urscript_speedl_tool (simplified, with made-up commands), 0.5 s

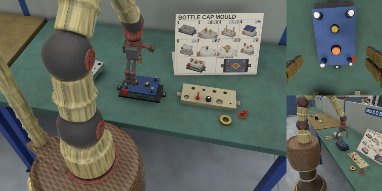R -50 836 881, 0 100 1, -24 1 -97, 132. Base. Camera 1807, -1 75 67, 100 2 0

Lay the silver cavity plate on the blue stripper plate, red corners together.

speedl(in_tool([-0.214, -0.044, 0.006, -0.01, 0.01, 0.15]), a=5)
rq_move(1)
set_base([0.000, 0.000, 0.000])
